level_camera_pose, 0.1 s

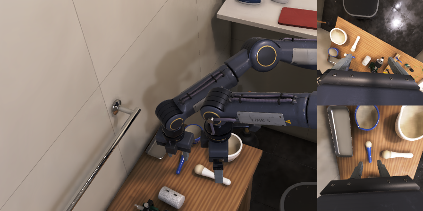R -67 1168 799, 3 100 6, 93 0 -37, 43. L 52 985 649, 0 100 0, -9 0 -100, 110. Base. Camera 1256, -8 75 65, 99 11 0
R483792450503600506593500463043 L513746412500600500491500400110 B500500500

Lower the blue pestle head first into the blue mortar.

hold
